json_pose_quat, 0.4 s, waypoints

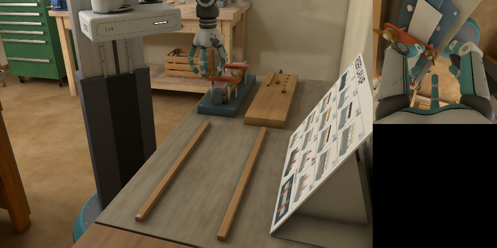R 277 261 92, 0 0 -100, -93 -37 0, 72, tips 0 -46 147, 41 -13 146, 25 35 147, -25 35 146, -41 -13 147. Camera 1382 -329 491, -82 37 -44, 43 90 -5
{"arm": {"position": [0.277, 0.261, 0.092], "rotation": [0.002, 0.828, -0.561, 0.001], "gripper": 0.072, "thumb": [0.000, -0.046, 0.147], "index": [0.041, -0.013, 0.146], "middle": [0.025, 0.035, 0.147], "ring": [-0.025, 0.035, 0.146], "little": [-0.041, -0.013, 0.147]}}

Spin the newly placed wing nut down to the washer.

{"arm": {"position": [0.277, 0.260, 0.107], "rotation": [0.002, 0.827, -0.562, 0.002], "gripper": 0.071, "index": [0.041, -0.014, 0.147], "middle": [0.024, 0.033, 0.147], "ring": [-0.026, 0.035, 0.147], "little": [-0.041, -0.013, 0.146]}}
